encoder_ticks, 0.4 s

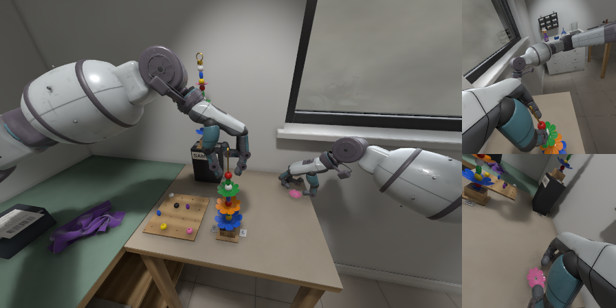R joints 105 51 -69 98 92 -62 -24, 777 -167 818, 0 0 -100, 42 91 0, 28, tips 24 25 133, 24 92 135, 9 54 93. L joints 123 54 -66 120 112 -72 5, 572 75 1043, -22 -9 -97, -38 93 0, 14, tips 21 -34 153, 23 -82 155, 9 -55 87. Torso joints 292. Base. Head 10 30. Camera 264 15 1267, 85 15 -50, 17 -99 0
3246,2628,1262,3166,3095,1341,1778,28,24,25,133,24,92,135,9,54,93,3444,2660,1300,3414,3317,1224,2100,14,21,-34,153,23,-82,155,9,-55,87,292,0,0,2048,2160,2388

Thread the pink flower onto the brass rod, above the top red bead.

3246,2628,1262,3166,3095,1341,1778,28,24,25,133,25,92,135,9,54,92,3444,2660,1301,3410,3318,1222,2097,14,21,-34,153,23,-81,155,9,-55,92,292,0,0,2048,2160,2388
